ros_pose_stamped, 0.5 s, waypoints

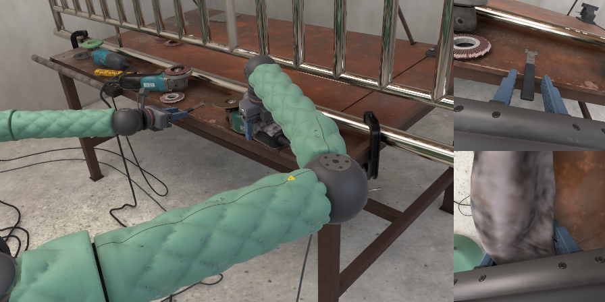R 901 67 37, 12 22 -97, 95 -30 5, 64. L 871 413 11, 97 1 -25, 1 -100 0, 40. Camera 81 -756 678, 55 66 -51, 72 -68 -11
right_pose: {position: {x: 0.9006, y: 0.0666, z: 0.0367}, orientation: {x: -0.798, y: -0.589, z: -0.113, w: 0.053}}
right_gripper: {position: 0.0642}
left_pose: {position: {x: 0.8709, y: 0.4134, z: 0.0110}, orientation: {x: -0.790, y: -0.002, z: -0.613, w: 0.003}}
left_gripper: {position: 0.0403}

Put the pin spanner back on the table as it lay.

right_pose: {position: {x: 0.9011, y: 0.0663, z: 0.0394}, orientation: {x: -0.799, y: -0.588, z: -0.115, w: 0.051}}
right_gripper: {position: 0.0542}
left_pose: {position: {x: 0.8706, y: 0.4138, z: 0.0148}, orientation: {x: -0.931, y: -0.002, z: -0.366, w: 0.000}}
